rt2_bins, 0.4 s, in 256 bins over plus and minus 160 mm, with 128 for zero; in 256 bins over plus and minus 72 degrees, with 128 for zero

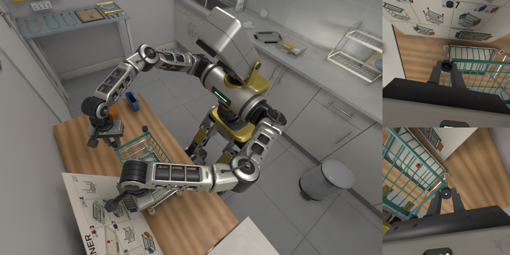R 576 -114 218, 0 0 -100, 87 -50 0, 25. L 576 155 218, 0 0 -100, -15 -99 0, 23. Base. Camera 590 359 852, -41 -45 -79, -80 60 7

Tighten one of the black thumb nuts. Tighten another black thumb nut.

0 128 128 128 128 128 127 175 128 128 128 128 128 127 174 128 128 128
